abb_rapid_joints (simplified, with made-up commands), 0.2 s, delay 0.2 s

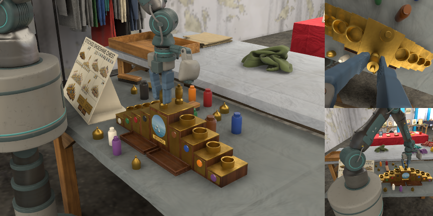R joints 41 42 105 0 32 121, 437 -353 905, 0 1 -100, 31 -95 -1, 25. Torso joints 252. Base. Camera -51 -1373 1340, 39 84 -38, 90 -43 -3
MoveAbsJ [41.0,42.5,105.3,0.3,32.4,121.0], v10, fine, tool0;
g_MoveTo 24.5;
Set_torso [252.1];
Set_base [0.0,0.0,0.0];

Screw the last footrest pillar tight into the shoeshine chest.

MoveAbsJ [41.4,42.3,106.4,0.0,31.8,164.3], v30, fine, tool0;
g_MoveTo 0.0;
